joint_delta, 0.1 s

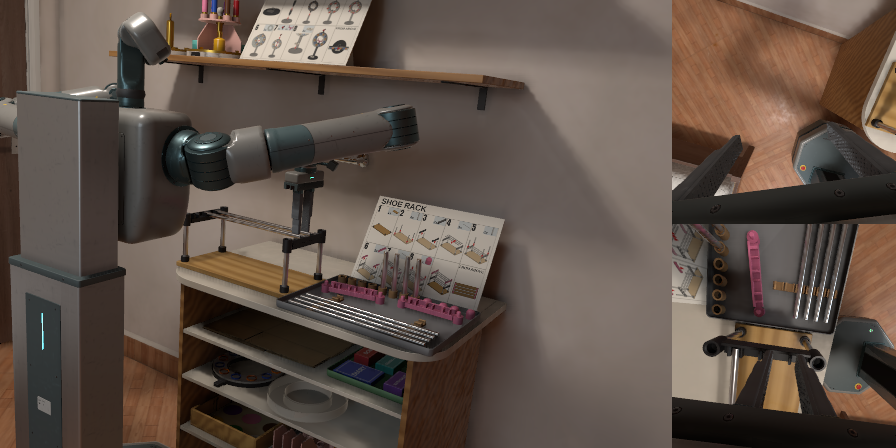R joints 111 47 -110 127 -81 78 -11, 482 -219 198, 0 1 -100, -100 5 0, 34. L joints 93 84 -75 122 -80 104 -118, 419 481 260, 0 0 -100, 39 -92 0, 128. Torso joints 665. Base. Camera -956 -1132 602, 85 47 -22, 50 -86 8

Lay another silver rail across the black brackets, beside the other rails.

R492592470521462506435500 L499499499500499500500500 B500500500
